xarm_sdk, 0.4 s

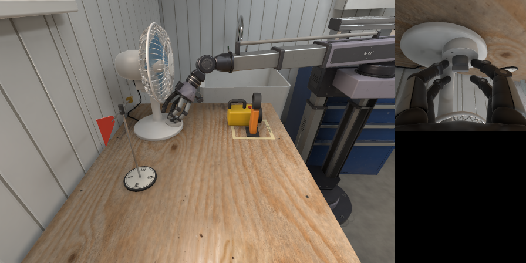R 345 -953 923, 37 -59 -72, 84 54 -1, 40, tips 18 -28 147, 18 28 147, -18 28 146, -18 -28 147. Camera 1059 -781 1314, -83 -7 -55, -6 100 -4
arm.set_servo_cartesian([344.7, -953.2, 923.1, -179.5, 44.1, 122.9])
arm.set_gripper_position(271)
arm.move_thumb(17.9, -28.4, 146.8)
arm.move_index(18.4, 27.8, 146.8)
arm.move_middle(-18.4, 27.8, 146.5)
arm.move_ring(-18.4, -27.8, 146.7)

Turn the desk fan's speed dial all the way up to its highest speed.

arm.set_servo_cartesian([344.8, -953.2, 923.1, -179.5, 44.1, 122.8])
arm.set_gripper_position(162)
arm.move_thumb(18.6, -19.0, 146.8)
arm.move_index(18.4, 18.8, 146.8)
arm.move_middle(-18.4, 19.7, 146.5)
arm.move_ring(-18.4, -19.7, 146.7)
